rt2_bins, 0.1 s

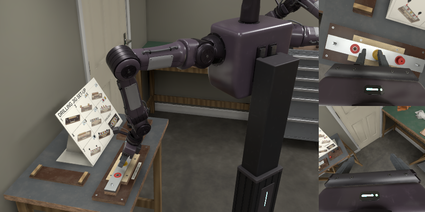R 361 -412 517, 72 24 -66, 26 -96 -7, 110. L 233 492 76, 25 36 -90, 82 -57 0, 35. Base. Camera -833 950 968, 75 -46 -47, -53 -85 -1

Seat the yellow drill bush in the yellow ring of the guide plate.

0 127 127 128 128 128 128 0 128 127 125 128 128 128 175 128 128 128
